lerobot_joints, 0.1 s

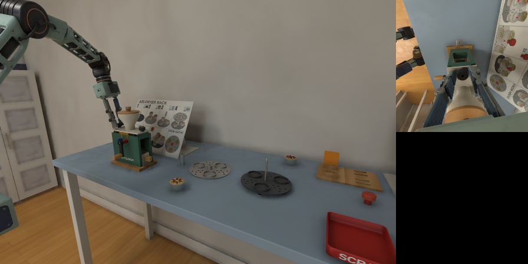R joints 1 33 24 78 -28 76 111, 580 69 193, 3 -24 -97, 99 12 0, 34. Torso joints 347. Base. Camera -80 -693 373, 86 45 -25, 46 -89 -2
{"j1.pos": 1.4, "j2.pos": 33.2, "j3.pos": 23.9, "j4.pos": 78.4, "j5.pos": -27.7, "j6.pos": 75.6, "j7.pos": 110.6, "grip.pos": 25, "t1.pos": 347.4, "forward.pos": 0.0, "left.pos": 0.0, "turn_left.pos": 0.0}

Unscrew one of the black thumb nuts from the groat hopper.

{"j1.pos": -2.9, "j2.pos": 39.0, "j3.pos": 17.3, "j4.pos": 67.6, "j5.pos": -22.0, "j6.pos": 84.8, "j7.pos": 133.5, "grip.pos": 29, "t1.pos": 347.4, "forward.pos": 0.0, "left.pos": 0.0, "turn_left.pos": 0.0}
